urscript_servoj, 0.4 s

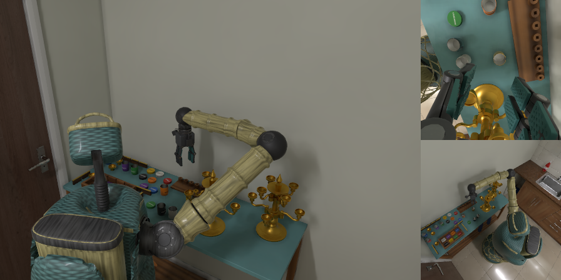R joints 140 46 59 116 -55 -86 21, 598 -184 286, -4 -3 -100, 61 -79 0, 54. Torso joints 516. Camera -870 -461 1174, 88 9 -46, 13 -99 4
servoj([2.4514, 0.7955, 1.0227, 2.0184, -0.9677, -1.5044, 0.3643])
rq_move(133)
set_torso([0.516])

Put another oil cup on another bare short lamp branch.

servoj([2.3281, 0.5998, 1.0765, 1.8966, -0.9785, -1.4081, 0.2894])
